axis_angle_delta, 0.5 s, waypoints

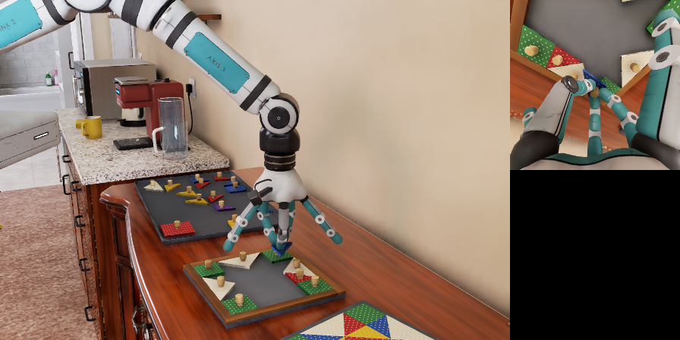R 707 75 65, 0 0 -100, -32 95 1, 11, tips 0 -12 146, 103 -34 136, 7 11 146, -9 12 146, -107 -35 134. Camera 875 -911 499, -21 94 -28, 98 21 -1

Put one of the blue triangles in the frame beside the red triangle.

position: 0.1 -0.2 -0.2; rotation: -0.46 -0.29 0.84 0.8; gripper: 0.0; thumb: 0.0 0.3 -0.1; index: 0.0 0.0 0.0; middle: -0.1 -0.2 -0.1; ring: 0.1 -0.2 -0.1; little: 0.0 0.0 0.0
